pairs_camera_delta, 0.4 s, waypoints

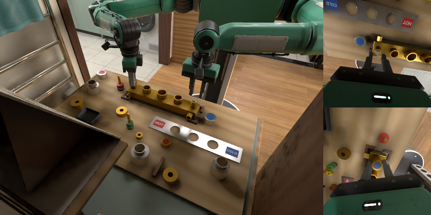R -120 -113 794, -2 73 69, 0 -69 73, 32. L 125 -52 685, -1 72 70, -90 -30 30, 26. Camera 560, 1 -72 -70

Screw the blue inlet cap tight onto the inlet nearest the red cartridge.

R: position x=+0 y=-1 z=+0 rotation rx=+0.3 ry=+6.4 rz=+6.2 grip=-12 | L: position x=+0 y=+0 z=+0
